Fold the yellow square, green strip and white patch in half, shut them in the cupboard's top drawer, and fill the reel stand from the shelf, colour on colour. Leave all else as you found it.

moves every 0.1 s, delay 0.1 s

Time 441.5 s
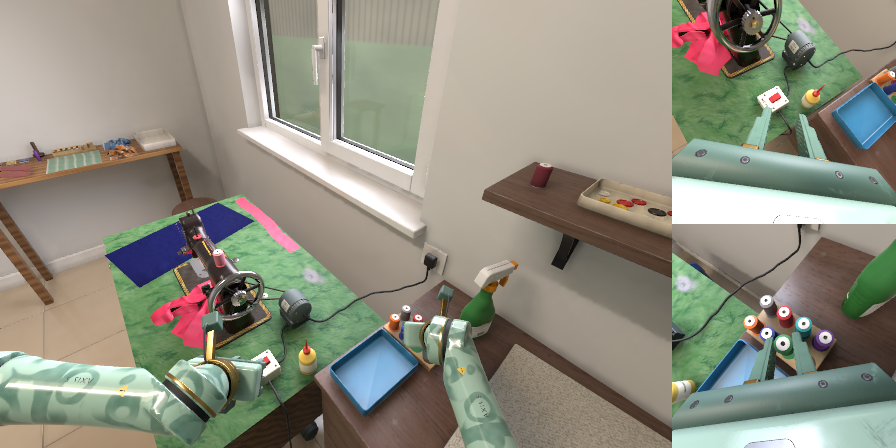C534 R549651361505574567600500493024e551608252 L459634329507574566599500489034e384576287 E518534

R500502500
R500502500
R500503500
R500503499
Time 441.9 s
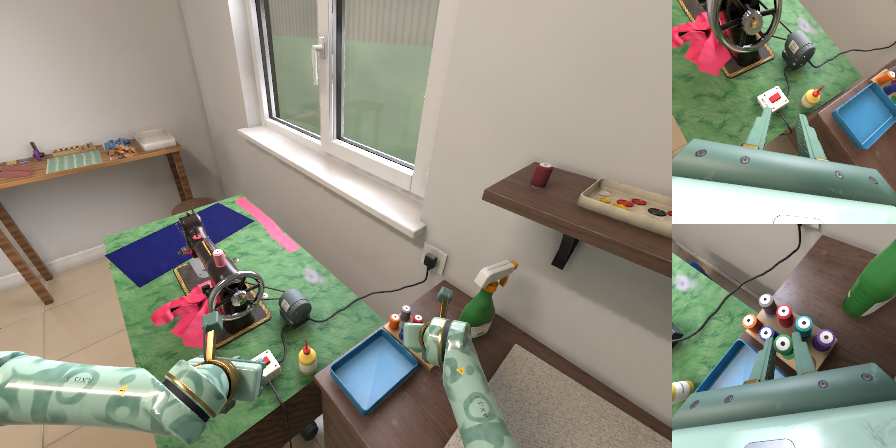C534 R549652362505574567600500493024e550607252 L459634329507574566599500489034e384576287 E518534

R500503499
R500504499
R500504500
R500503500
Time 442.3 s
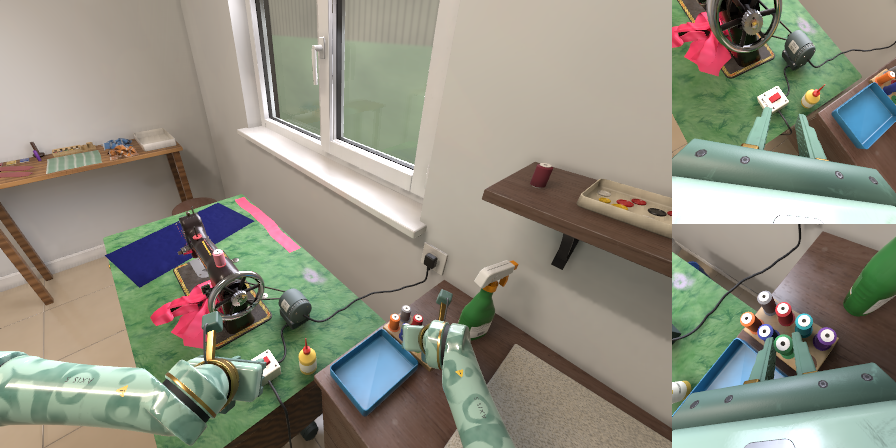C534 R549654361505574567600500493024e550607252 L459634329507574566599500489034e384576287 E518534

R501503500
R501503500
R500502500
R500502499
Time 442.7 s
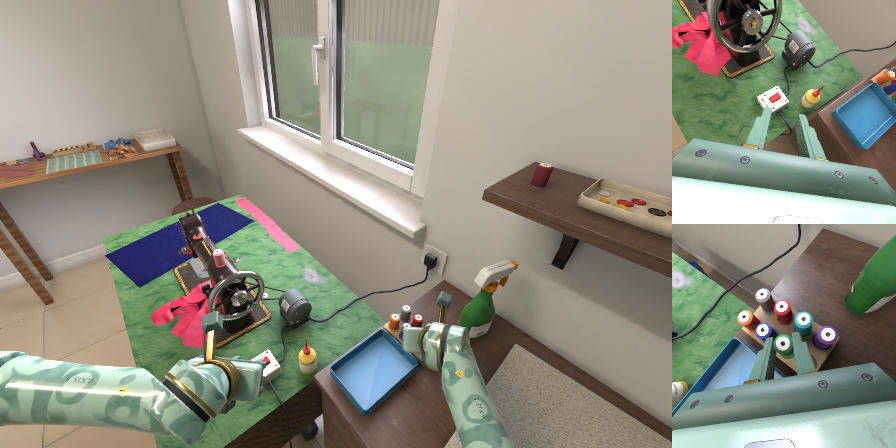C534 R549655362505574567600500493024e550607253 L459634329507574566599500489034e384576287 E518534

hold
hold
hold
R500500500500501500510
R500500500500501500507
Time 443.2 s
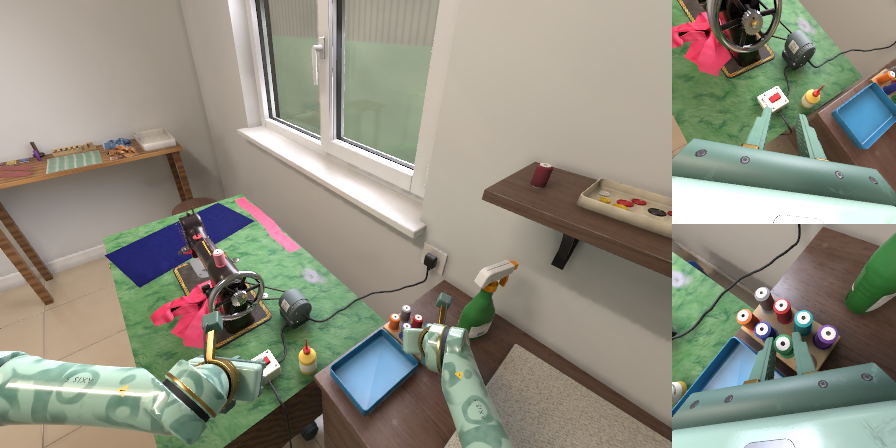C534 R549656361505574567600500493024e550607253 L459634329507574566599500489034e384576287 E518534

hold
hold
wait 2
R500497499
R499493497
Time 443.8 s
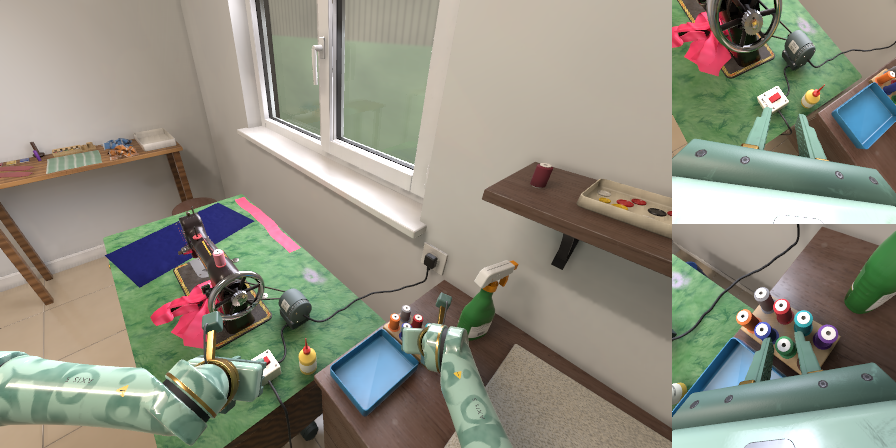C534 R549656362505574567600500492031e550607253 L459634329507574566599500489034e384576287 E518534

R499488494
R499484491e505506491
R499480489500499500503
R499476486
